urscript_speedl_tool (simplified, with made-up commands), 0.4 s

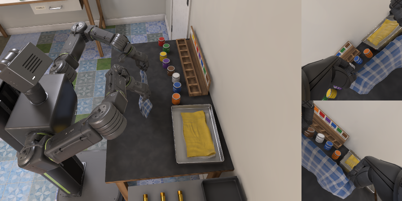R -80 819 670, 4 100 1, 100 -4 3, 0, tips 10 45 99, 18 38 104, 2 49 105, -10 38 102, -23 40 92. L -85 818 858, 3 100 0, -100 3 -2, 0, tips 15 -40 101, 19 -49 105, 7 -45 105, -11 -41 102, -23 -43 92. Base. Camera 998, -4 79 62, 100 5 0

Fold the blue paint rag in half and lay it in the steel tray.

right: speedl(in_tool([-0.121, 0.057, -0.005, -0.03, 0.00, 0.02]), a=5)
right: rq_move(255)
right: set_thumb([0.000, 0.000, 0.000])
right: set_index([0.000, 0.000, 0.000])
right: set_middle([0.000, 0.000, 0.000])
right: set_ring([0.000, 0.000, 0.000])
right: set_little([0.000, 0.000, 0.000])
left: speedl(in_tool([0.120, -0.056, -0.004, 0.02, 0.00, 0.00]), a=5)
left: rq_move(255)
left: set_thumb([0.000, 0.000, 0.000])
left: set_index([0.000, 0.000, 0.000])
left: set_middle([0.000, 0.000, 0.000])
left: set_ring([0.000, 0.000, 0.000])
left: set_little([0.000, 0.000, 0.000])
set_base([0.000, 0.000, 0.000])
